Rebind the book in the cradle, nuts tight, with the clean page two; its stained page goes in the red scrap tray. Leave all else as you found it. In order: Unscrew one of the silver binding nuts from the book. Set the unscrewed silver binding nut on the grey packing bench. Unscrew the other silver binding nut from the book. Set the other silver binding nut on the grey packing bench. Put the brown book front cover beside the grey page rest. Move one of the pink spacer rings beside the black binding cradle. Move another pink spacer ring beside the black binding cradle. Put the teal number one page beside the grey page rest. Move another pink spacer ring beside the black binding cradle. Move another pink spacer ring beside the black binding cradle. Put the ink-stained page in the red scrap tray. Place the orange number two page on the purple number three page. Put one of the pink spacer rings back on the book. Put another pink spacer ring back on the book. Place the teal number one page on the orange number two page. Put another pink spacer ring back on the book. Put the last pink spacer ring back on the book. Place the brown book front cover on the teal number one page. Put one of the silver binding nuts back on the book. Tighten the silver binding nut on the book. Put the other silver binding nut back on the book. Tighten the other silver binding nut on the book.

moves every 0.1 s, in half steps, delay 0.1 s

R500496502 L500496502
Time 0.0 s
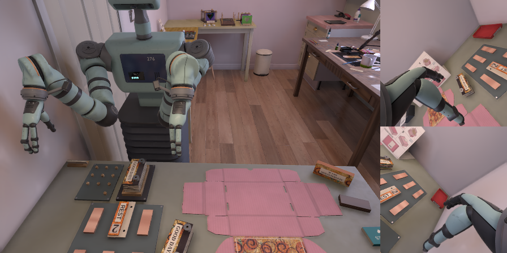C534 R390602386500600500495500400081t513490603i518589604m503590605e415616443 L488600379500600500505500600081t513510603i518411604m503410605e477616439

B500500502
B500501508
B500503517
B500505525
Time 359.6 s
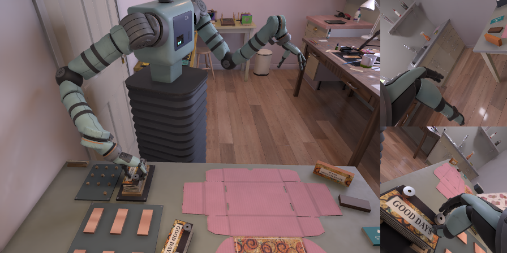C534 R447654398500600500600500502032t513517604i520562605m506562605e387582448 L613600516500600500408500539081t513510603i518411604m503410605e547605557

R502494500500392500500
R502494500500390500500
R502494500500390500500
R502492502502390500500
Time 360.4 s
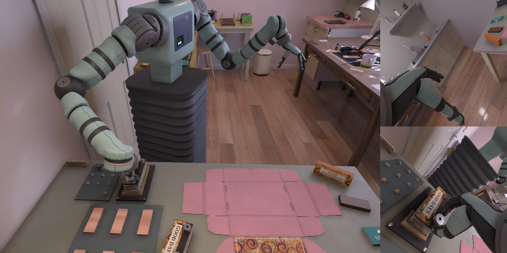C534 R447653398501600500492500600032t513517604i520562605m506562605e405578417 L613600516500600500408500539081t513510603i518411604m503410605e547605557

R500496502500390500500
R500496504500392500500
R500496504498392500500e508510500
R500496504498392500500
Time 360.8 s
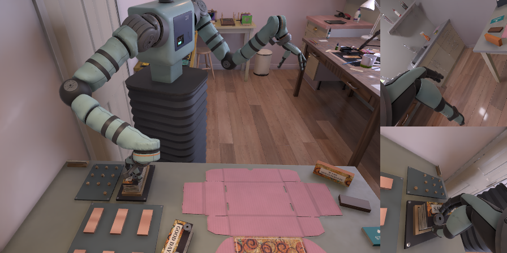C534 R447653398500600500420500560032t513517604i520562605m506562605e409579415 L613600516500600500408500539081t513510603i518411604m503410605e547605557

R498498504500394500500e483524528
R498498504500396500500t500502500i500498500m500498500
R498496504498418500500t500503500i500499500m500499500
R498498504498444500500t500507499i500497499m500497499e477516534
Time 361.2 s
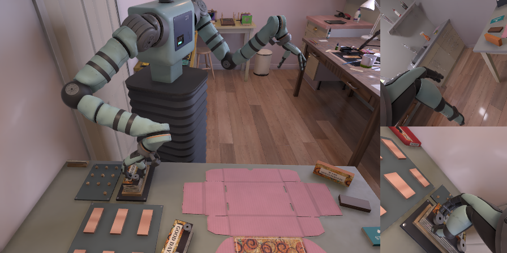C534 R447653398500600501401500485031t513518604i520561605m506561605e405583422 L613600516500600500408500539081t513510603i518411604m503410605e547605557

R500502502500472500500t500503500i500496500m500496500
R500504502500492500500t500508500i500491500m500491500
Rt500500501i500500501m499500500
R500498502498504500500t500507499i500498499m500498499
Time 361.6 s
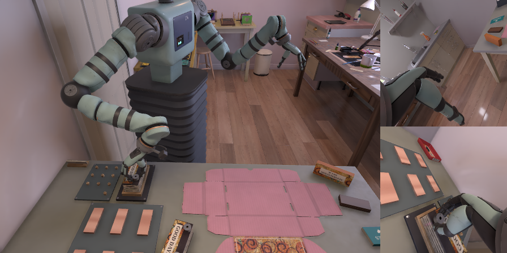C534 R447654398500600500406500467019t513524604i520555605m506555605e403585424 L613600516500600500408500539081t513510603i518411604m503410605e547605557

R500496502498522500500t501511497i499496498m500496498
R498496502500544500500t501512496
R498498502500572500500i499495499m500494499
R500498502500596500500t501510497
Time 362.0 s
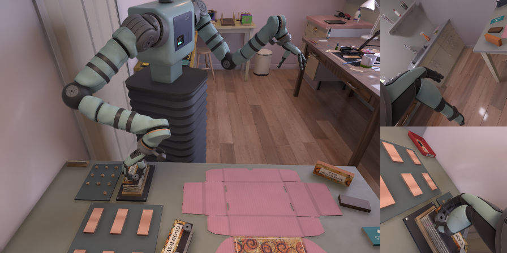C534 R447654398500600500400500490016t513526603i520555604m506555604e407584420 L613600516500600500408500539081t513510603i518411604m503410605e547605557

R500496502500608500500e521482470
R498496502500610500500
R498496502500610498500t501511497i500495499
R498496504500608498500e488494506
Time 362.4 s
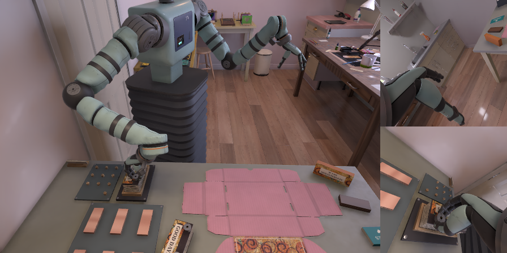C534 R447654397500600500425500566016t513526604i519555605m506554605e409580415 L613600516500600500408500539081t513510603i518411604m503410605e547605557

R498496504500608500500
R498496502500608500500
R498498502500608500500e463508539
R498498502500608500500t501512497m499494498
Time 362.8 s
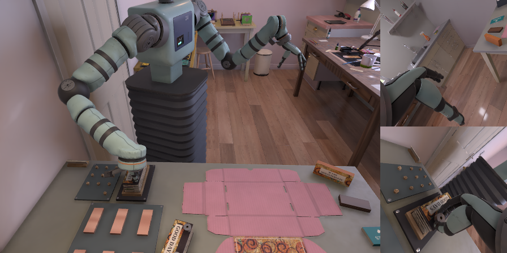C534 R447654397500600500498500600016t513526604i520554605m506554605e403580421 L613600516500600500408500539081t513510603i518411604m503410605e547605557

R498498504498608500500
R498498504498608500500
R498498504498608500500
R496498504498608500500e456518593
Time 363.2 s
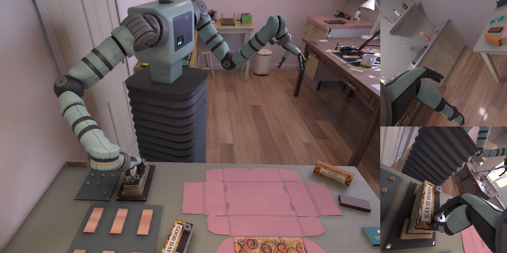C534 R447654397499600501573500569016t512526604i520554605m505554605e393582435 L613600516500600500408500539081t513510603i518411604m503410605e548605557

R498498504498608500500
R498498504498604500500
R500496504498582498500
R500496502496556498500t502509497i499497499m500495498
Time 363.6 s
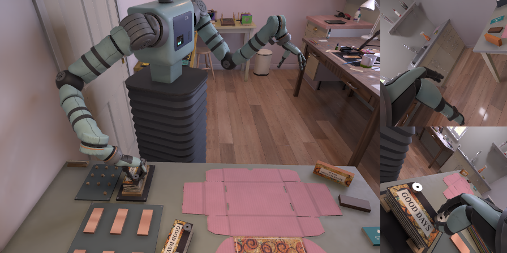C534 R447654398500600501600500496016t512526604i520554605m505554605e387584453 L613600516500600500408500539081t513510603i518411604m503410605e547605557

R500498502498528500500t501503500i500499500m500498500
R502498502498508500500t500499500i500501500m500501500
Rt500499500i500501500m500501500
Rt500499500i500502500m500502500
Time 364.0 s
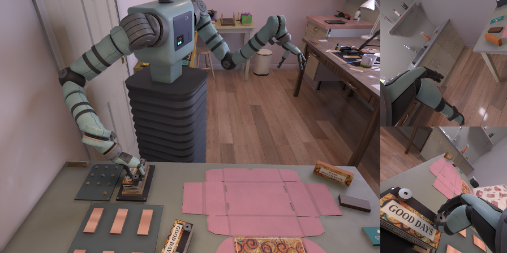C534 R447654397500600500597500477018t513524604i520555605m505555605e386585457 L613600516500600500408500539081t513510603i518411604m503410605e547605557

Rt500498500i500503500m500503500
Rt500494500i500506500m500506500
Rt500493500i500505500m500505500
Rt500495500
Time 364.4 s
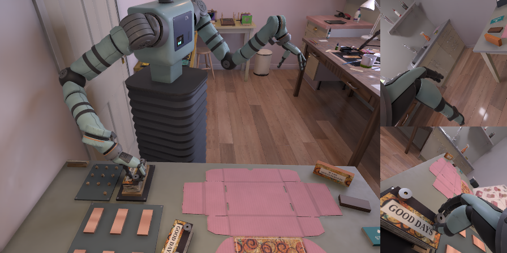C534 R447654397500600500598500478028t512519604i520560605m505560605e386585457 L613600516500600500408500539081t513510603i518411604m503410605e547605557

hold
hold
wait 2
R500496502500480500500
R500494502502454502500
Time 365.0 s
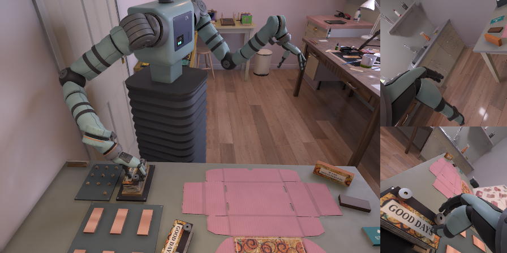C534 R447654398500600500599500484032t512517604i520561605m505562605e386585456 L613600516500600500408500539081t513510603i518411604m503410605e547605557

R502494502502426502500e515492436
R502496500500404500500
R502494500500392500500
R502494500500390500500
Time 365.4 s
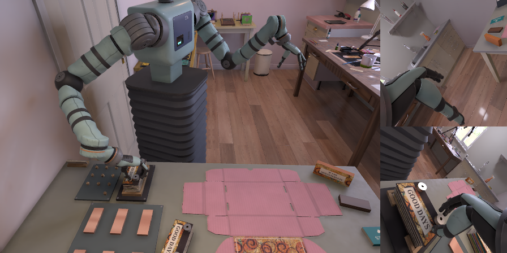C534 R447654398500600500587500549032t512517604i520561605m505562605e391582439 L613600516500600500408500539081t513510603i518411604m503410605e547605557

R502494502502390500500
R502494504502390500500
R500494502500390502500
R500496502500390502500
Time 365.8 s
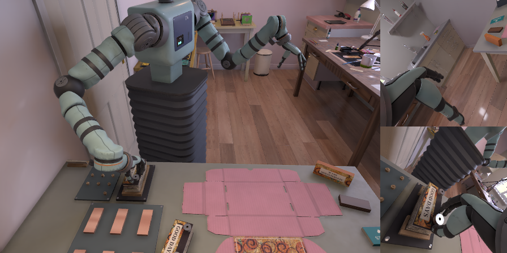C534 R447653397500600500523500597032t512517604i520561605m505562605e401579422 L613600516500600500408500539081t513510603i518411604m503410605e547605557

R500496502500390500500e543500459
R500496502500390500500
R500496504500392502500
R498496504500392502500
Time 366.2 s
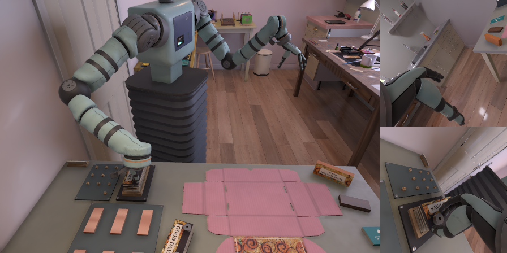C534 R447653397500600501443499582032t512517604i520561605m505562605e409579415 L613600516500600500408500539081t513510603i518411604m503410605e547605557

R498498504500392500500e506514504
R500498504500392498500
R500498504500392500500
R498496504498396500500t500502500i500498500m500497500e473530546
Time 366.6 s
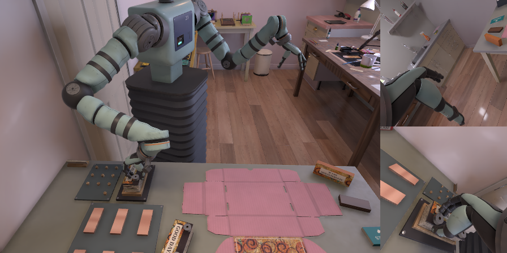C534 R447653398500600501401500512032t512517604i520561605m505562605e408582417 L613600516500600500408500539081t513510603i518411604m503410605e547605557

R498496504498418500500t501504499i500499500m500498499
R498498502500444500500t501508499i499497500m500497499
R500502502500472500500t500504500i500497500m500496500e486514524
R500504502i500491501
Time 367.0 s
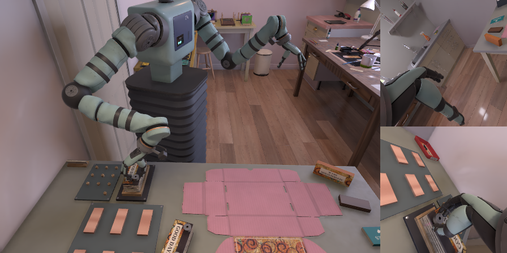C534 R447654398499600500405499467023t513523604i520559605m505558605e403587425 L613600516500600500408500539081t513510603i518411604m503410605e547605557

Rt500502501i500496501m500496501
R500498502500504498500t500503500i500495500m500496500
R500496502500520498500t500504500i500501499m500495500e510482476
R498496504500544500500t500501500i500496499m500499500
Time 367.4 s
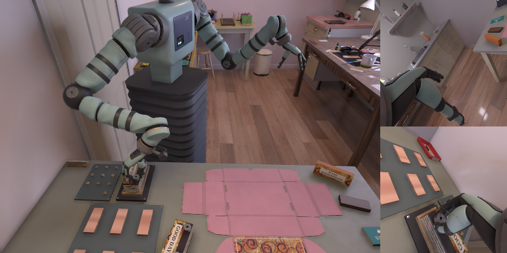C534 R447654398500600501404500473018t513524605i520555606m505554605e404586424 L613600516500600500408500539081t513510603i518411604m503410605e547605557

R498496502500574502500t501505499i499494499m500499499
R500496500500596500500t501509497i499492498m500497498
R500496500500608500500t502512496i499492498m500496498
R500496500500610500500t503513496
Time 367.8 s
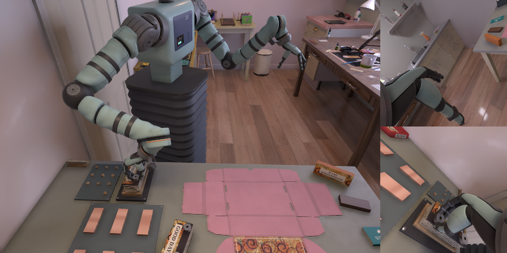C534 R447654398500600500408500539015t511525604i521553605m505552604e409581416 L613600516500600500408500539081t513510603i518411604m503410605e547605557

R500496502500610500500e500488492
R498496502500610500500i498492498
R498496502500612500500t504511497
R498496502500610500500e469504527
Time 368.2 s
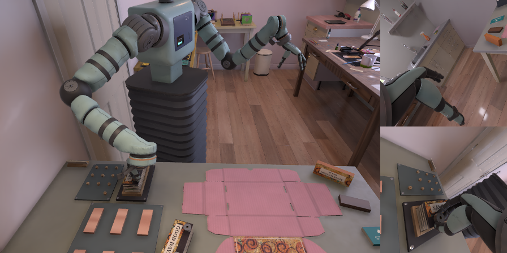C534 R447654398500600500467500594015t512525604i521553606m505552604e407578416 L613600516500600500408500539081t513510603i518411604m503410605e547605557

R498498502500610500500e461518545
R498498502498610500500
R498496502498608500500
R496496502500608500500e453514573
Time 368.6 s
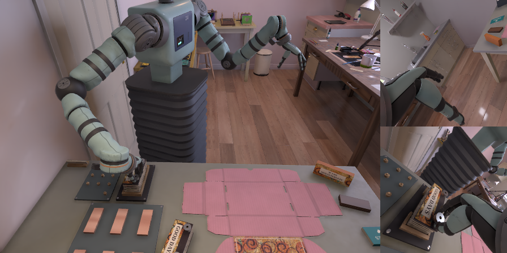C534 R447654397499600501548500588015t512525604i520553606m505552604e398581427 L613600516500600500408500539081t513510603i518411604m503410605e548605557

R496498504498608500500
R496498504498608500500
R498498504498608500500
R498498504498606500500
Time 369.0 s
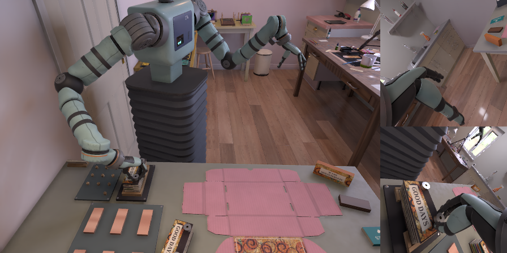C534 R447654397499600501597501524015t512525604i520553606m505552604e389584445 L613600516500600500408500539081t513510603i518411604m503410605e547605557

R498498504498584500500
R498498504498558498500t503509498i499494498m500498499
R500498504498530498500t501503499i500498499m500499499
Rt500499500i500501500m500501500
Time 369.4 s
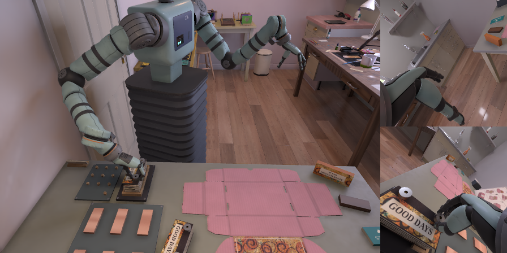C534 R447654397500600501598500478015t512525604i521554606m505552604e386585456 L613600516500600500408500539081t513510603i518411604m503410605e547605557

Rt500498500i500501500m500501500
Rt500498500i500502500m500502500
Rt500498500i500502500m500502500
Rt501495500i499507500m500506500
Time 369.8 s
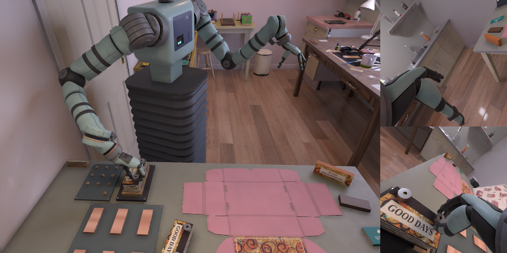C534 R447654397500600501598500478020t512523604i521556606m505555604e386585457 L613600516500600500408500539081t513510603i518411604m503410605e547605557

Rt501495500m500507500
Rt501495500m500506500
Rm500503501
hold
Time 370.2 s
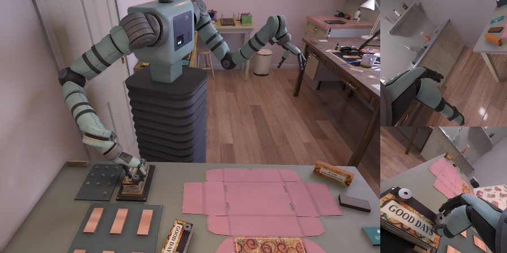C534 R447654398500600501598500478032t512517604i520562606m505562605e386585457 L613600516500600500408500539081t513510603i518411604m503410605e547605557

Ri500500499
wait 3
R500496502498480502500
R500496502498454502500e507498466
R502496502500426500500
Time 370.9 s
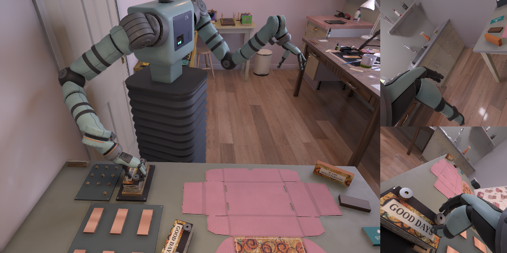C534 R447654398499600500599501489032t513517604i520562605m505562605e387584453 L613600516500600500408500539081t513510603i518411604m503410605e547605557

R502494500502404500500
R502494500502392500500
R502494500500390500500
R502494502500390502500
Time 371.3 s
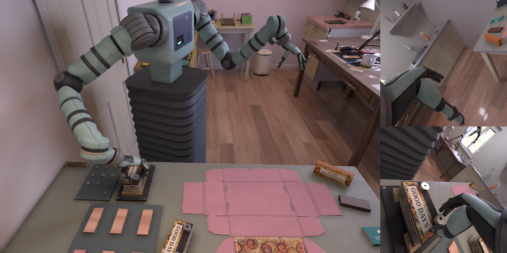C534 R447654397500600500582500558032t513517604i520562605m505562605e393582434 L613600516500600500408500539081t513510603i518411604m503410605e547605557

R502492504500390502500
R500494502500390502500
R500496502502392502500e549498447
R500496502502392502500
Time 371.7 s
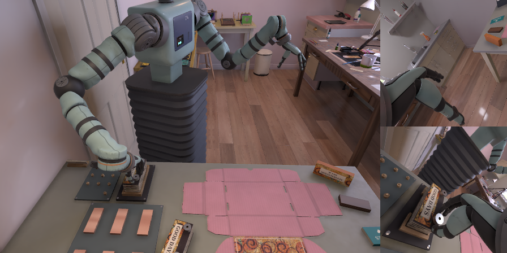C534 R447654397500600499512500599032t513517604i520562605m505562605e403580420 L613600516500600500408500539081t513510603i518411604m503410605e547605557

R500498502500390502500
R498496504500390502500
R498496504500392500500e518506490
R498496504500392500500
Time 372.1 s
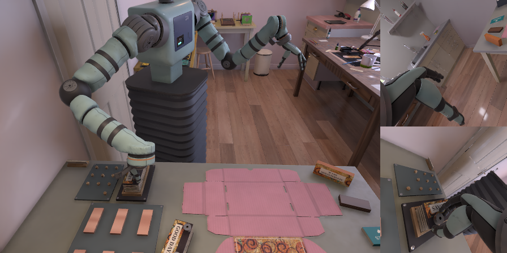C534 R447654397499600500434500575032t513517604i520562605m505562605e409579415 L613600516500600500408500539081t513510603i518411604m503410605e547605557

R500496504500392500500e498518514
R500498504500392500500
R498498504500398500500t500502500i500498500m500497500
R498498504500418500500i500500501m500499500e471528545
